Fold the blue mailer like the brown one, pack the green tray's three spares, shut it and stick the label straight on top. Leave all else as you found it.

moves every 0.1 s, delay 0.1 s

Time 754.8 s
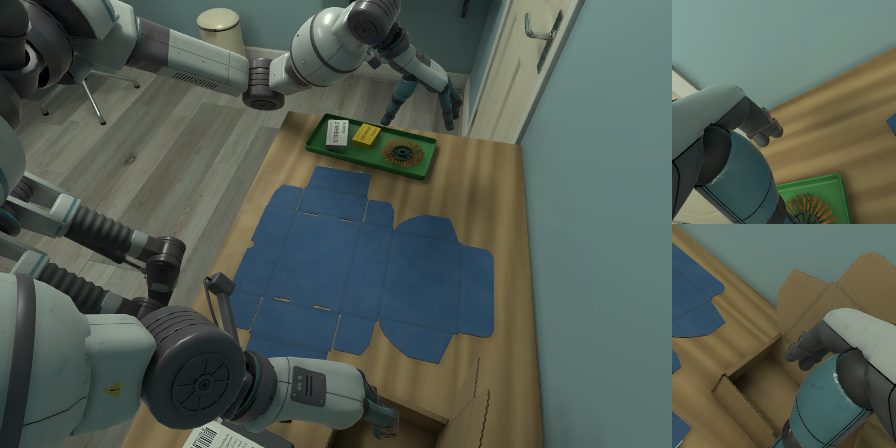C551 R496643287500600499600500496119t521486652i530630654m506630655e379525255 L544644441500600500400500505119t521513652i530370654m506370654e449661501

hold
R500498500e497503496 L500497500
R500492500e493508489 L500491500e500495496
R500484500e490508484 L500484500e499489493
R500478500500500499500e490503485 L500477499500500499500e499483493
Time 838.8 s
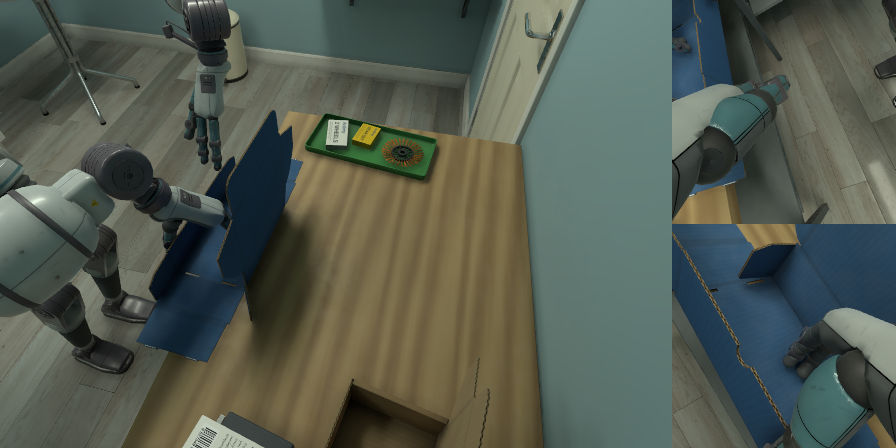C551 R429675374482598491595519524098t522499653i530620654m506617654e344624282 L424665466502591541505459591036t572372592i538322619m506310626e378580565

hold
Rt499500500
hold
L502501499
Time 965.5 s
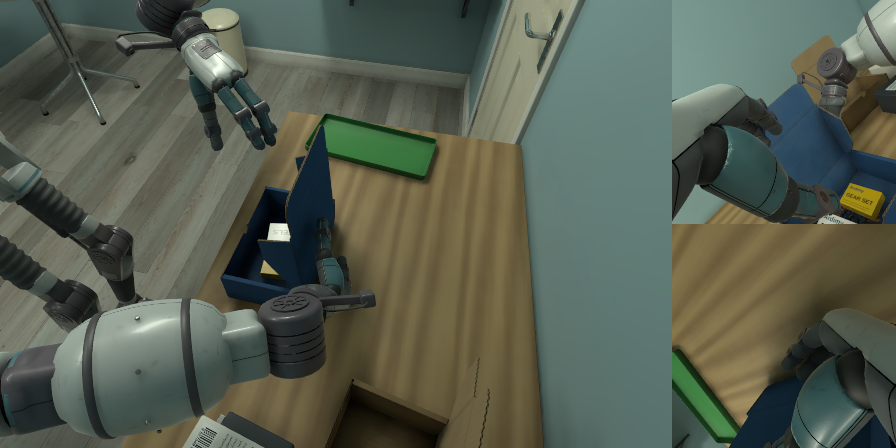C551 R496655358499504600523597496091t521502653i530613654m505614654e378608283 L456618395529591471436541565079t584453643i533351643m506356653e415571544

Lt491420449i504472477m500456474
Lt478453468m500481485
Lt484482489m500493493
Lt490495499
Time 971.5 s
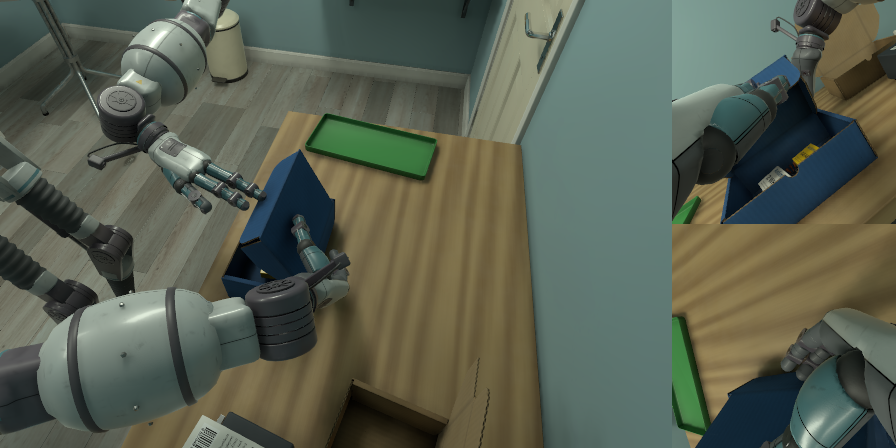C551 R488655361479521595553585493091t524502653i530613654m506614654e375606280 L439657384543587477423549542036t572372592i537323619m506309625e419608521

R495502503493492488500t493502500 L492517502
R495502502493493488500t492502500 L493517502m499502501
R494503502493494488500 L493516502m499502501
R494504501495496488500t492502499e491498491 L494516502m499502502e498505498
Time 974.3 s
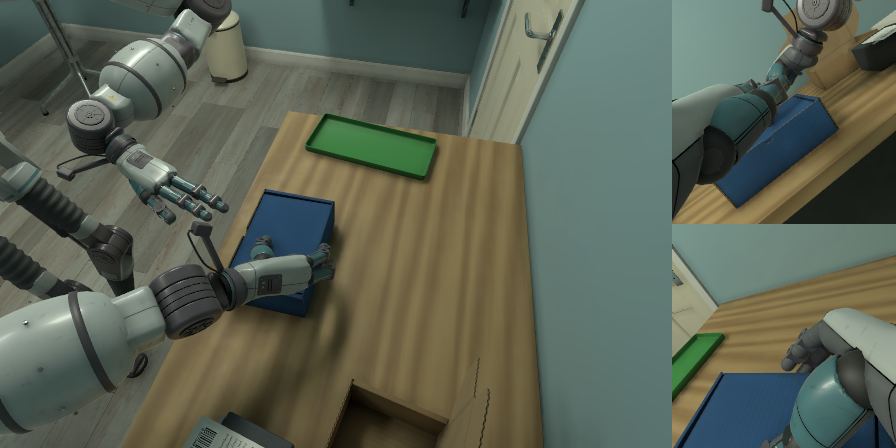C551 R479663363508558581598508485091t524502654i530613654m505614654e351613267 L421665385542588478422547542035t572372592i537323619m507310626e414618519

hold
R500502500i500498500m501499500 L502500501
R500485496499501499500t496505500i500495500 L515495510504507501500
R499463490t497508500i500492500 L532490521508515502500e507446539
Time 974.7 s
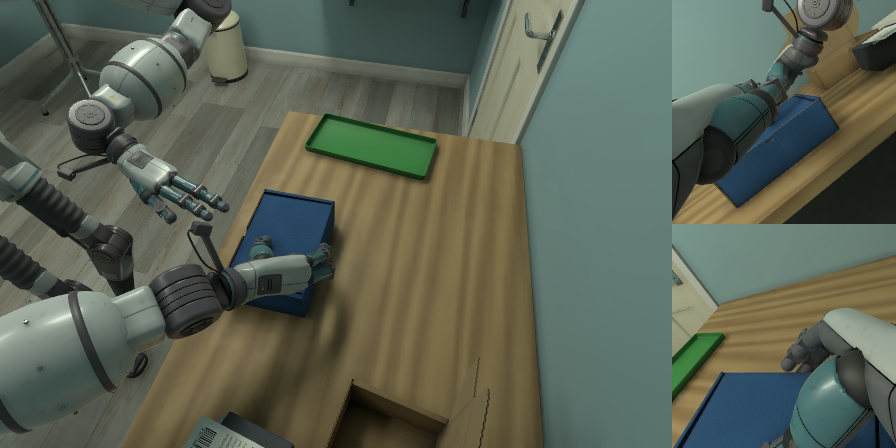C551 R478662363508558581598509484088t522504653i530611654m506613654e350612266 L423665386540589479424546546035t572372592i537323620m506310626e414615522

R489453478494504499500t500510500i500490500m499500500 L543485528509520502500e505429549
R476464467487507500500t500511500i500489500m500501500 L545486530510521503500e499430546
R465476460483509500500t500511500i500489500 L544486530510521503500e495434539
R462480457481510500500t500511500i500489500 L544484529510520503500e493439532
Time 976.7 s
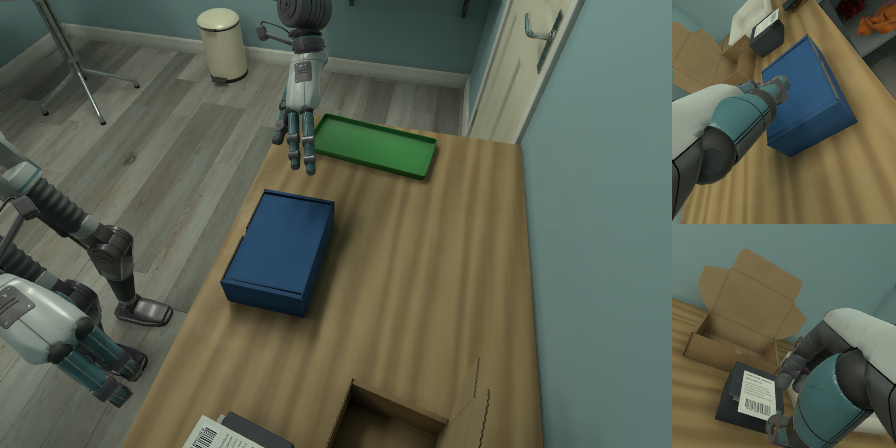C551 R427632292540589477572454448038t521530653i530587654m506591654e300577243 L485645428518598498506501600035t572372592i537323620m506310626e418557542

R506510487481497479500m500498500 L500500500
R513513492482495478500
R515516494482494477500
R515515494483494478500
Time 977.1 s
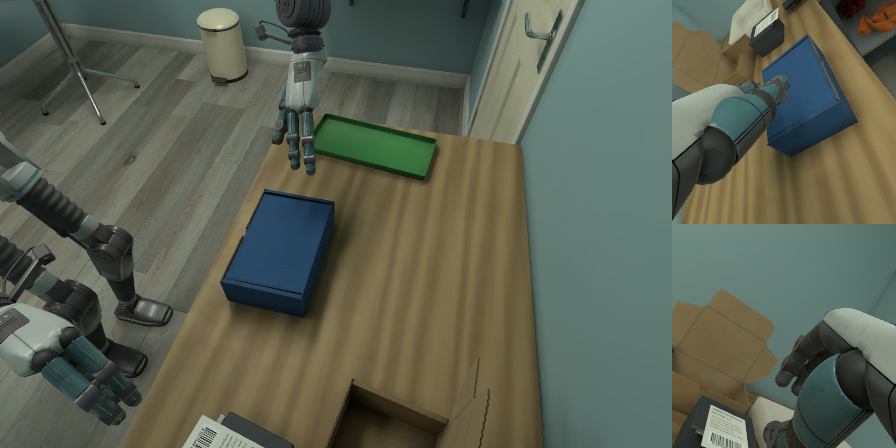C551 R432635287566563459555422469041t521527653i530588654m506589654e299585245 L485645428518598499505500600035t572372592i537323620m506310626e418557542

R509511496489495485500e506516504
hold
R501501500
hold
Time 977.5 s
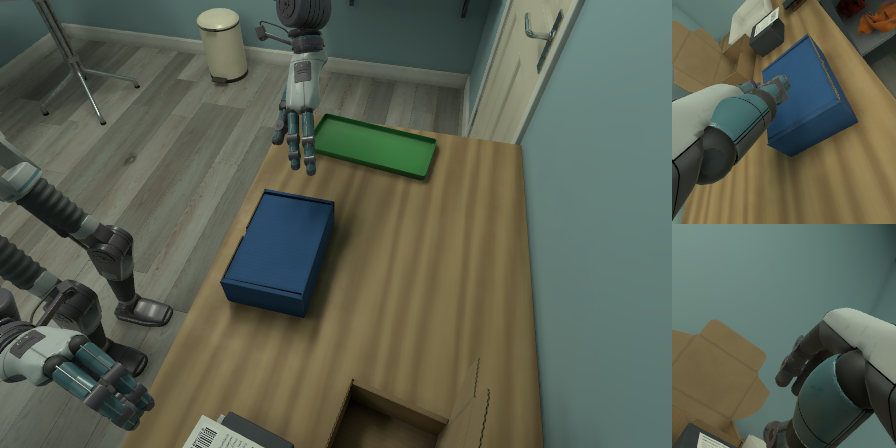C551 R435637286575550457545413479041t521527653i530588654m506589654e301589246 L485645428518598499505500600035t572372592i537323620m506310626e418557542

hold
hold
R500518500t500503500i500497500m500497500
R499534500t500504500i500496500m500495500
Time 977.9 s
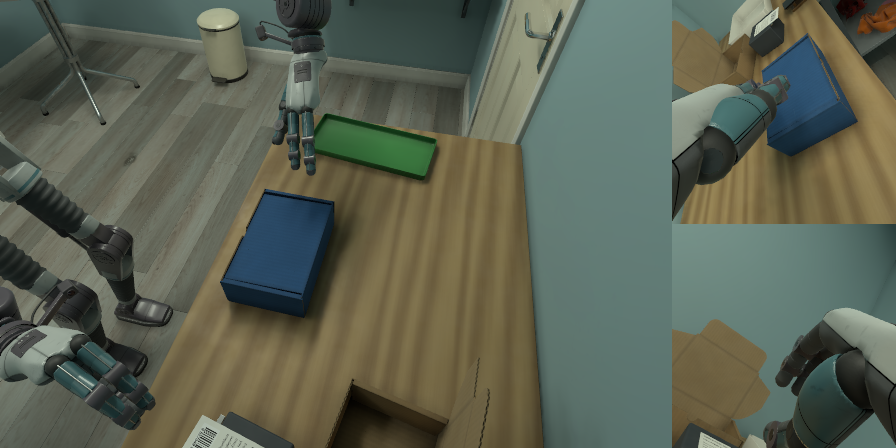C551 R435639286575550457546413480039t521528653i530588654m506588654e301590246 L485645428518598499505500600035t572372592i537323620m506310626e418557542

R500541499t500504500i500495500
R502537498t500504500i500495500m500495500
R504533498i500495500m500495500e509516506
R507528497t500503500i500495500m500495500
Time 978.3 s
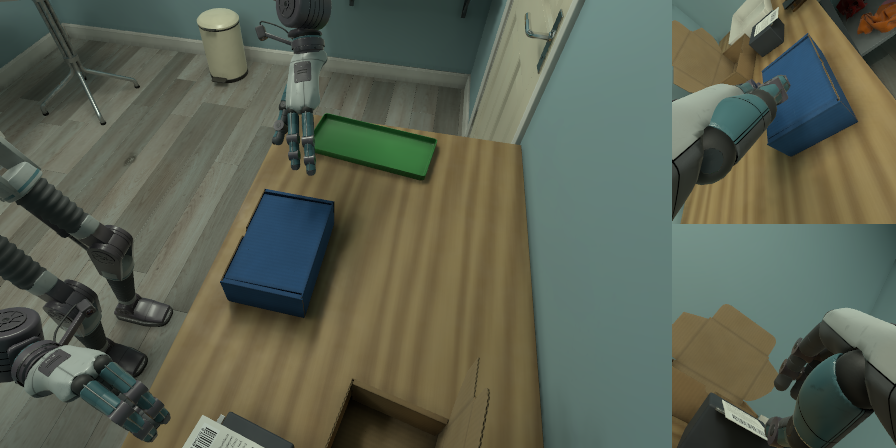C551 R435655285575550457546413480028t522533653i530581655m506581654e304599249 L485645428518598499505500600035t572372592i537323620m506310626e418557542

R513519495t500503500i500495500m500495500
R516513493t500503500i500495500m500495500
R518508492t500504500i500495500m500495500
R517507493t500504500i500495500m500495500
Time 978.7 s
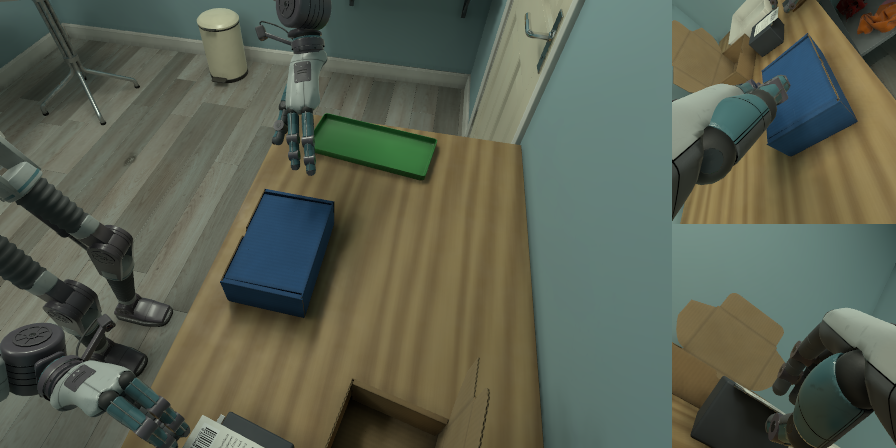C551 R442662282575550457546413480018t522536653i530575655m506575654e308603251 L485645428518598499505500600035t572372592i537323620m506310626e418557542

R513505494t499504500i500495500m500495500
R510502496t499504500i500495500m500495500
R506500497t500504500i500495500m500495500
Rt500504500i500499500m500495500
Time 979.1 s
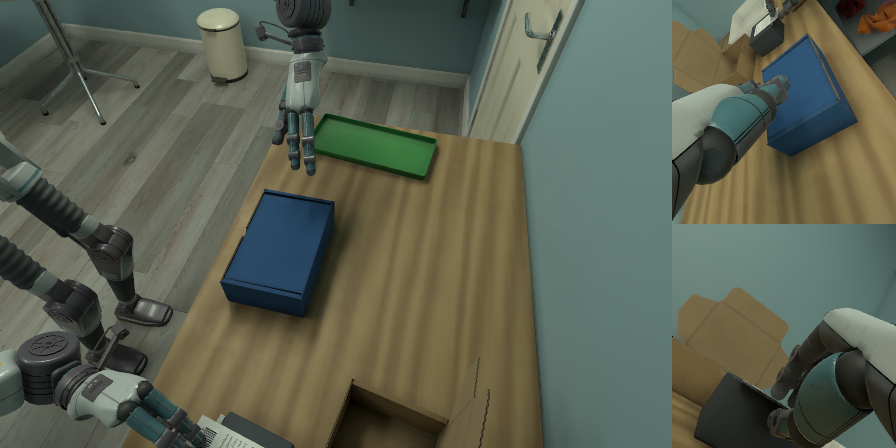C551 R446663281575550457546413479007t521541653i530569655m506569655e310605252 L485645428518598499505500600035t572372592i537323620m506310626e418557542

Rt500504500m499500500
Rt500504500
Rt500505500
Rt500505500
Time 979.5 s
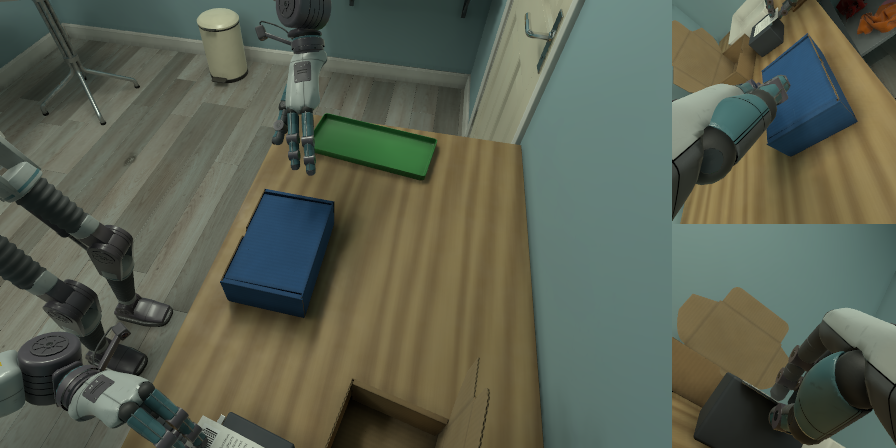C551 R446663281575550457546413479004t521545653i530570655m505569655e310605252 L485646428518598499505500600035t572372592i537323620m506310626e418557542

Rt500505500m501499500
Rt500502499i500497499m501498499
Rt501505498i499494498m501496498
Rt501509496i499491497m500495497
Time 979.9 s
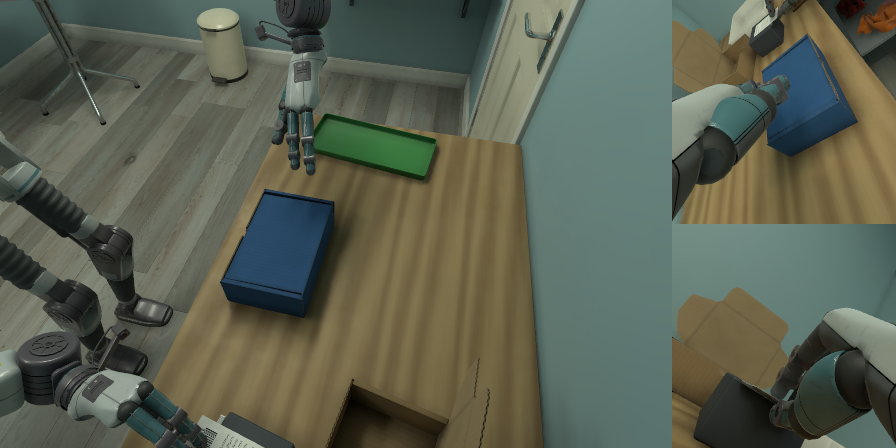C551 R446663280575550457546413480002t521547653i530570655m506569655e310605252 L485645428518598499505500600035t572372592i537323620m506310626e418557542

R500498500t501511496m500495498
R500495500i500492497
R499490500
R499485500t501508498
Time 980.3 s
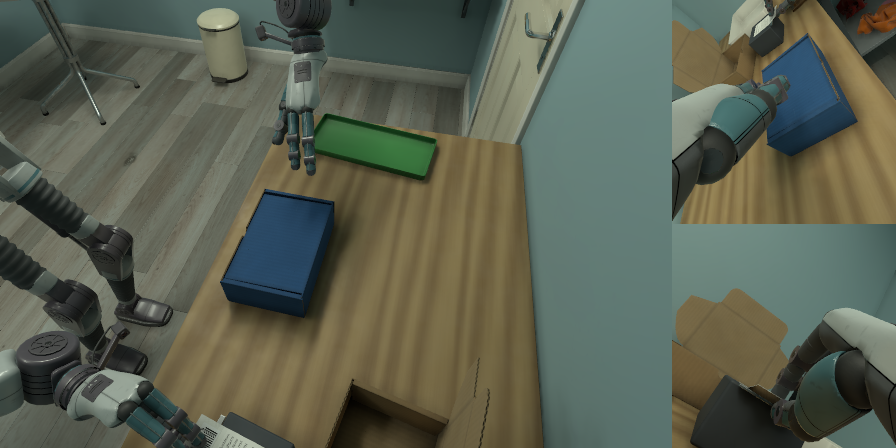C551 R447661280575550457546413480000t522550652i530568654m506568654e310604251 L485646428518598499505500600035t572372592i537323620m506310626e418557542

R499475501m500496498e497485494
R499466502e496480492
R500456503e494478491
R501453509500499500500e495481493
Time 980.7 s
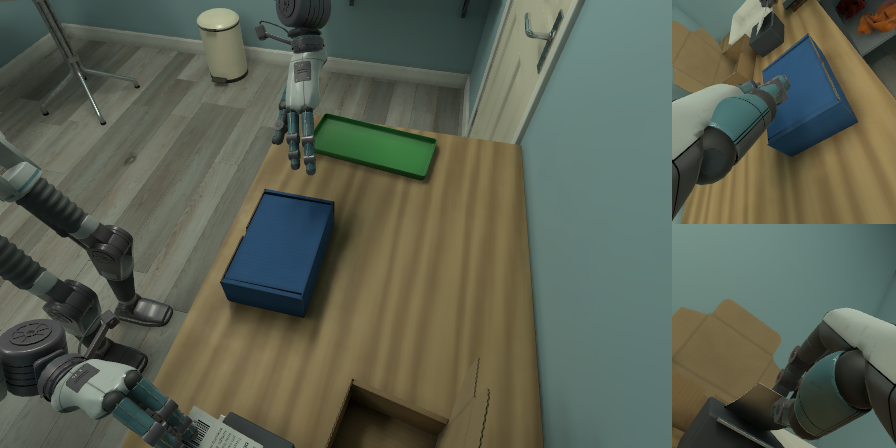C551 R446647281575550457546413479000t522551652i530567654m505567654e308597249 L485645428518598499505500600035t572372592i537323620m506310626e418557542

R505463527500498500500e506496499
R509480545501498499500e518514506
R511495555501497500500e527527512
R513497556500497500500e529530515
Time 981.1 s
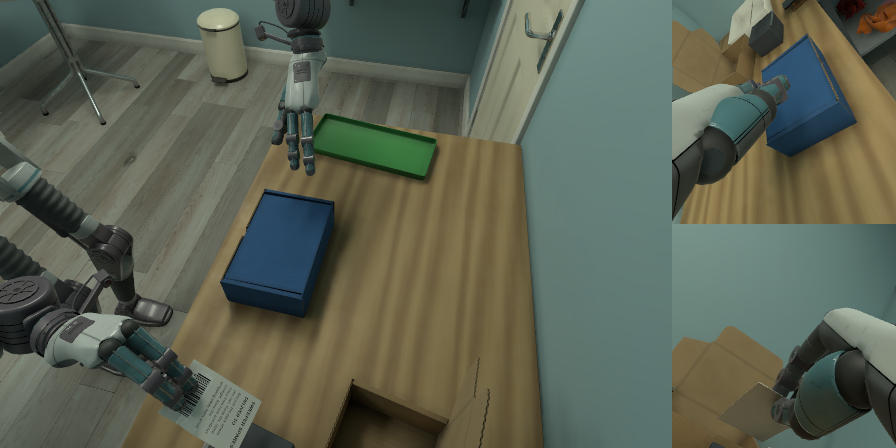C551 R449636297576550460546414480000t522551652i530567654m505567654e314600250 L485645428518598499505500600035t572372592i537323620m506310626e418557542

R512500556500497500500e531532518
R511499557501497499500e532531521
R510500557501497499500e533531523
R511499556500497499500e533530525
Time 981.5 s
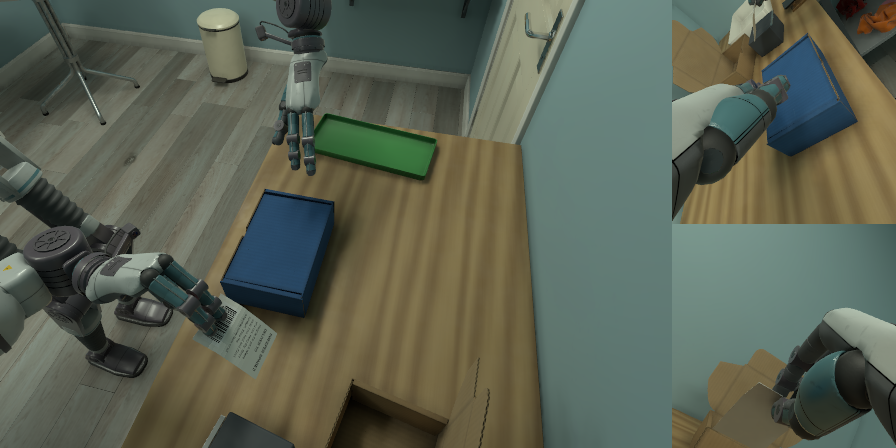C551 R454636321578550463546414481000t522551652i530567654m505567654e327613259 L485645428518598499505500600035t572372592i537323620m506310626e418557542

R511500556500497500500e533530527
R511498556501497500500e534528530
R511499556501497500500e534526532
R511499556500497499500e533525534
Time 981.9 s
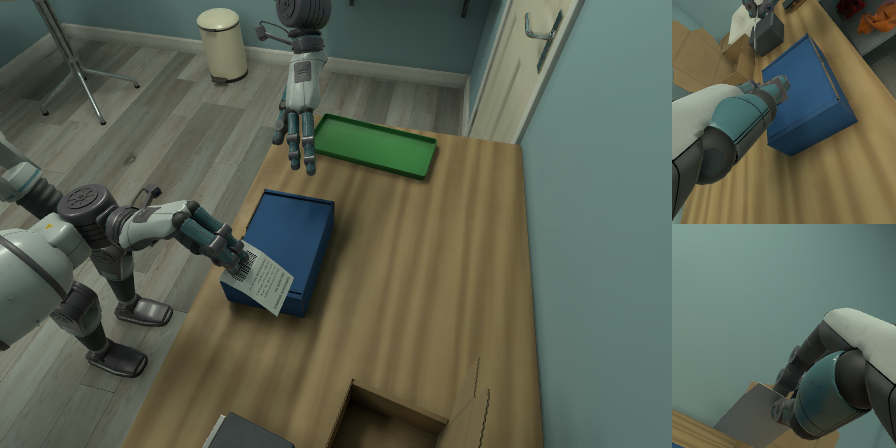C551 R459636345579550466547414482000t522551652i530567654m505567654e342625271 L485646428518598499505500600035t572372592i537323620m506310626e418557542

R510500556500497499500e532523536
R510501554501497500500e530522537
R509506543e523517531
R506511530e514513523
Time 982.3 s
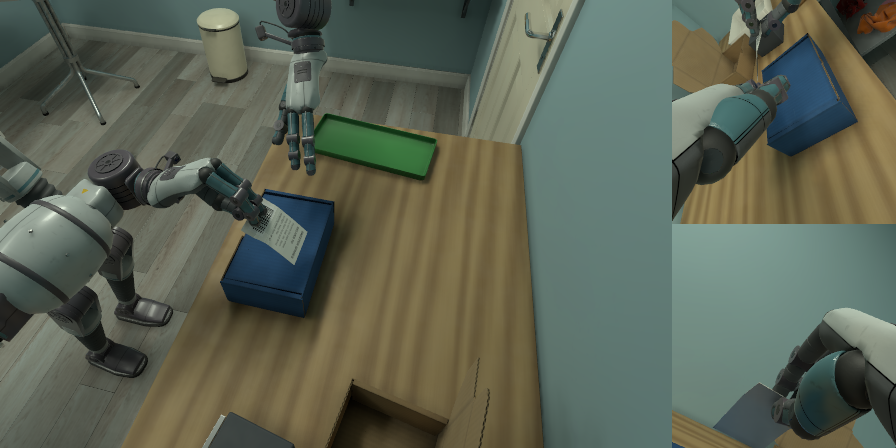C551 R464637368581550469547414483000t522551652i530567654m505567654e354635286 L485646428518598499505500600035t572372592i537323620m506310626e418557542

R503509515500499500500
R500504505
hold
hold
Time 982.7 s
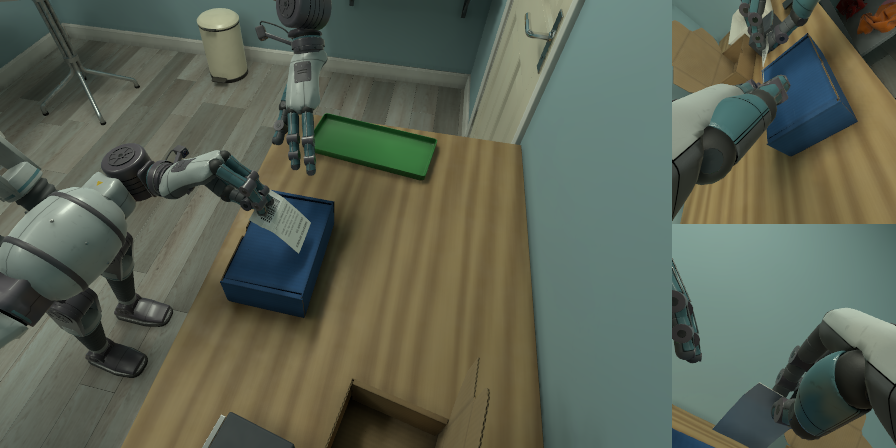C551 R464640372581550469547414483000t522551652i530567654m505567654e355637289 L485645428518598499505500600035t572372592i537323620m506310626e418557542

R502507500501498500500
R504513500501497500500
R503514499
R501510500
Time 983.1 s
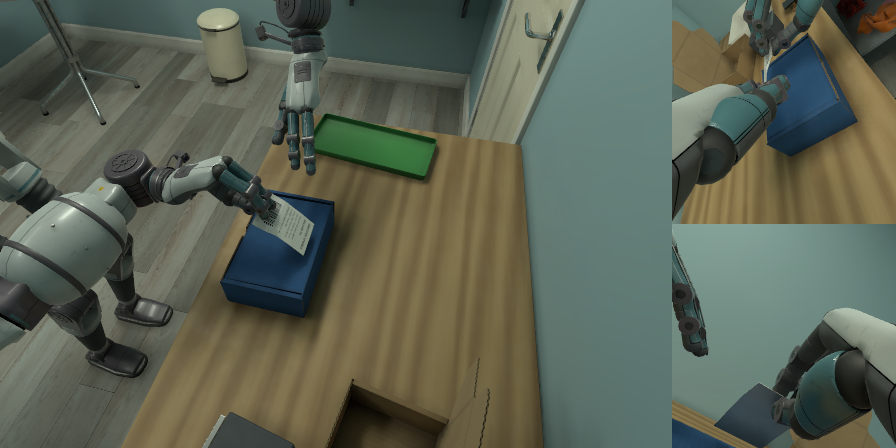C551 R465644372582551472548414484000t522551652i530567654m505567654e354637289 L485646428518598499505500600035t572372592i537323620m506310626e418557542

R500510500
R499510500e499500499
R496512501
R492513502
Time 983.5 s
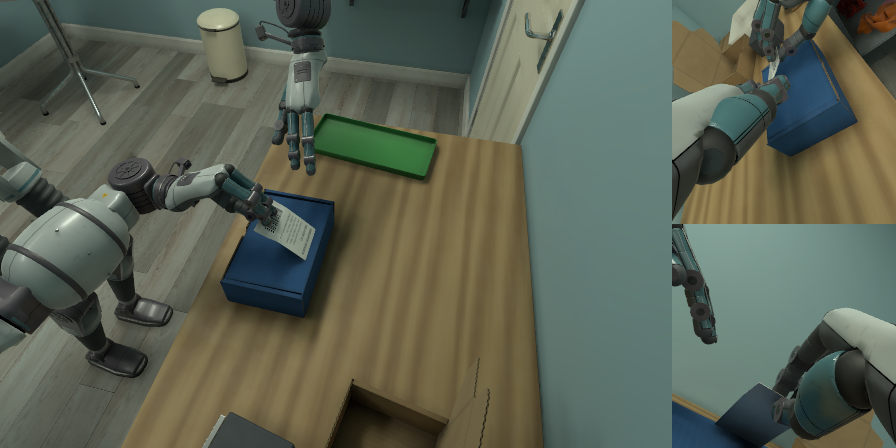C551 R465648372582550472548414484000t522551652i530567654m505567654e353638289 L485645428518598499505500600035t572372592i537323620m506310626e418557542

R490515503 L500500500
R492514502 L500501496
R494514501 L498510478
R496513501e497502500 L495520458e523504470
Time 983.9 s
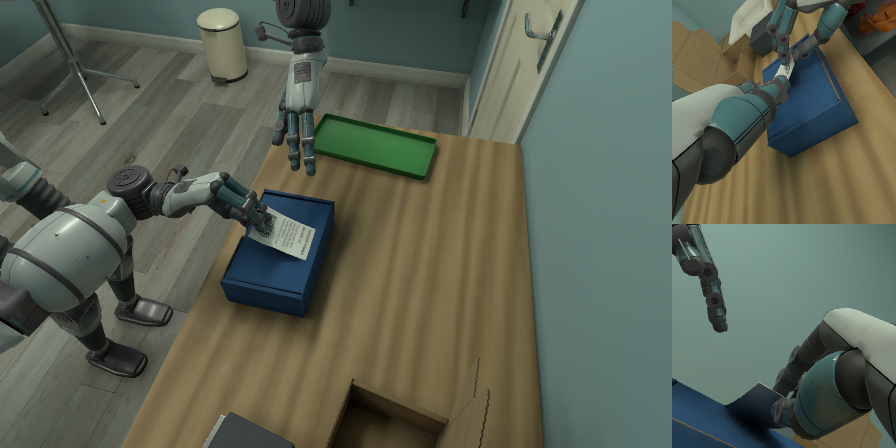C551 R461654373582550472548414484000t522551652i530567654m505567654e350641290 L485647425518598499505500600035t572372592i537323620m506310626e420557539

R498510500e499501500 L495525447e528504461
R500507499e499501500 L495525447e526506460
Re499501499 L495527458e521510466
L495526471e515511473
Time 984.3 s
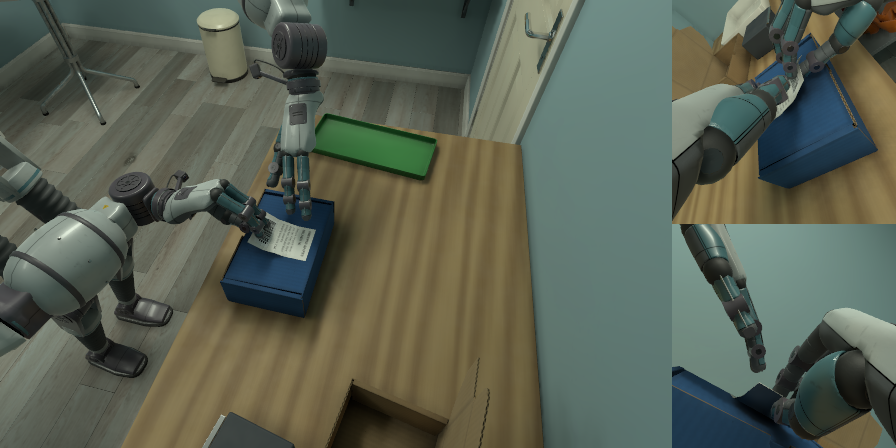C551 R461657372582550472548414484000t522551652i530567654m505567654e350641290 L482658404517599500505500600035t572372592i537323620m506310626e430560523

R499499501 L498523486e508511484
L499521496e503511493
L500519501
L500515500
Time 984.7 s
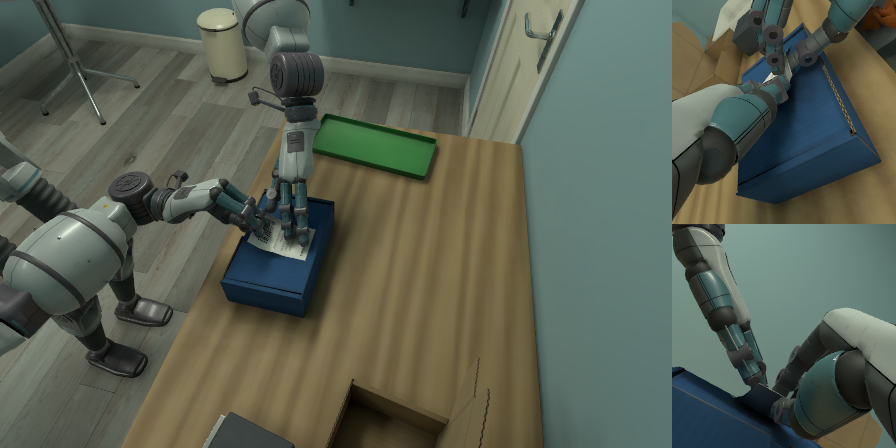C551 R460657373582551472548414484000t522551652i530567654m505567654e350641290 L482667400517598499505500600036t572372592i537322619m506310625e433564519

L500509500
Rt499503499i500497499 L499507501
Li501502503m500502503
Li502503504m500503504
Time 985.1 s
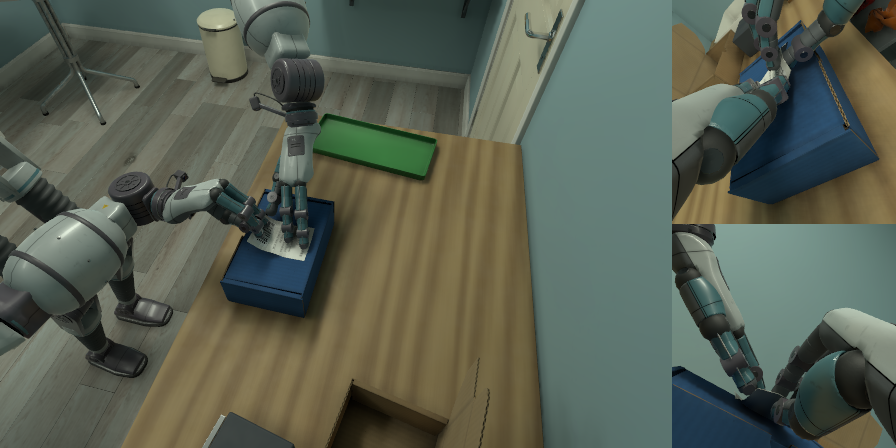C551 R460657373582551472548414484000t521550652i530567654m505567654e350641290 L482668400518598496505503600037t572372592i537321617m506308623e432567520

Lm500504505
Li502504504
Li502504505
R500499500 Lm500504505
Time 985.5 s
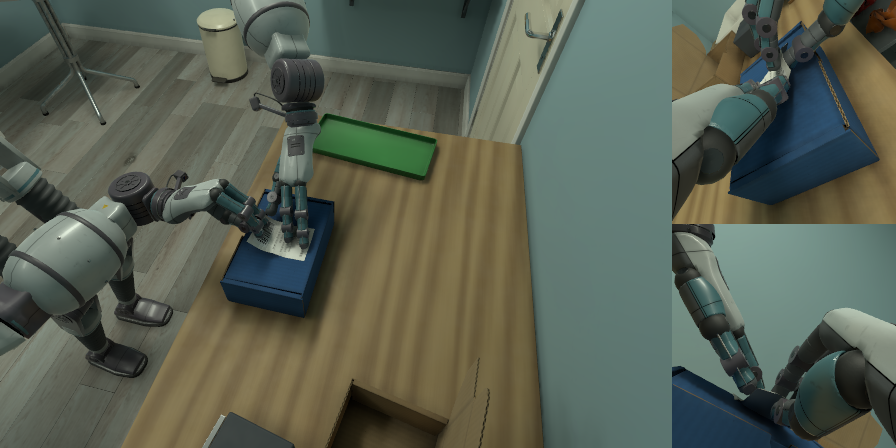C551 R460657373582551472548414484000t521550652i530567654m505567654e350641290 L482668400518598495505504600037t572372592i537321618m506309624e432567520

Li502504505
Li502504504m500504505
Rt500506498i500496499 Li503503504m500503504
Rt500507498 Li503504504m500503503
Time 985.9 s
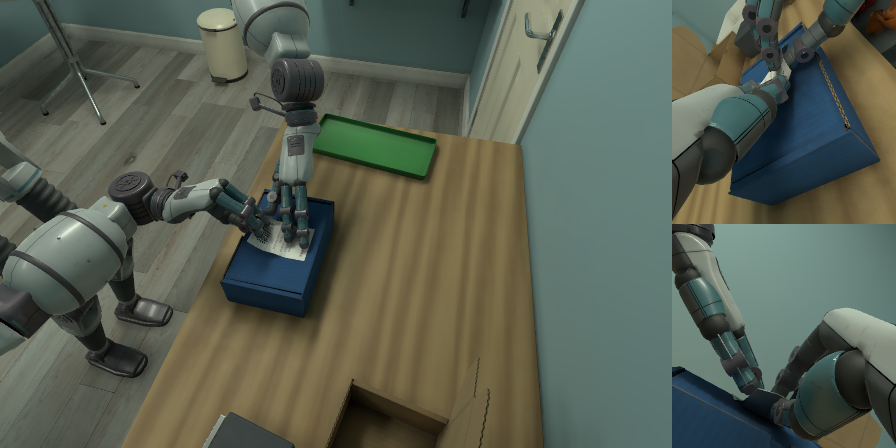C551 R460657373582551472548414484000t521550652i530567654m505567654e350641290 L482668400518598495505504600036t572372592i537322618m506309625e432567520

Rt500503499i500498499m500498499 Li503504504m500502502
Rt500499500i500500499m500499500
Ri500501500m500501500 Lm500504504
Rt500499500 Li502504505m500505505
